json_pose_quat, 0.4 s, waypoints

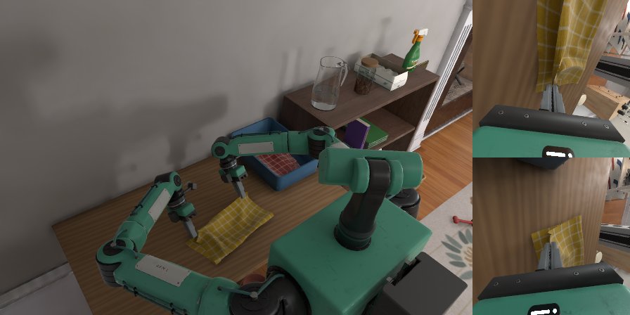R 600 -157 43, -54 -8 -84, -83 -13 54, 2. L 557 104 43, -54 -9 -84, -83 -12 55, 2. Base. Camera -176 545 1158, 57 -49 -66, -62 -78 4
{"right": {"position": [0.600, -0.157, 0.043], "rotation": [0.215, 0.729, -0.624, -0.185], "gripper": 0.002}, "left": {"position": [0.557, 0.104, 0.043], "rotation": [0.219, 0.726, -0.625, -0.184], "gripper": 0.002}, "base": [0.000, 0.000, 0.000]}

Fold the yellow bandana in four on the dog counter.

{"right": {"position": [0.617, -0.154, 0.027], "rotation": [0.238, 0.721, -0.618, -0.205], "gripper": 0.003}, "left": {"position": [0.574, 0.106, 0.026], "rotation": [0.240, 0.717, -0.621, -0.206], "gripper": 0.003}}
